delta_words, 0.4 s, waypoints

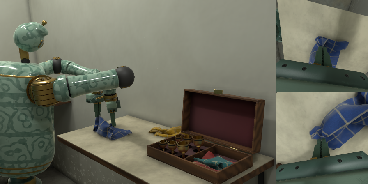R -167 508 1649, 2 100 0, -14 0 99, 1. L -261 493 1779, -6 100 -4, 79 8 61, 2. Base. Camera 586, -2 21 98, 100 8 0

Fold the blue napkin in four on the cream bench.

R right 13 down 10 away 11 tipaway 0 close 1 L right 16 down 10 away 11 tipnear 1 tipleft 1 close 2 B500500500
